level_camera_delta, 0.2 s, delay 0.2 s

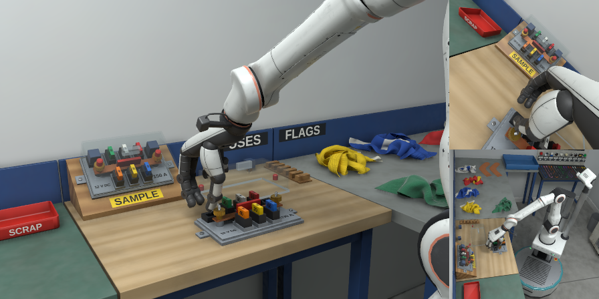R -52 359 908, 0 100 -1, -66 0 75, 31, tips 23 44 175, 34 97 178, 9 97 178, -14 57 94, -30 55 85. Base. Camera 415, 0 26 97, 100 2 0

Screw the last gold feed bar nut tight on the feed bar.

R520501502500500500508t496491502r500500499l500500500 B500500500
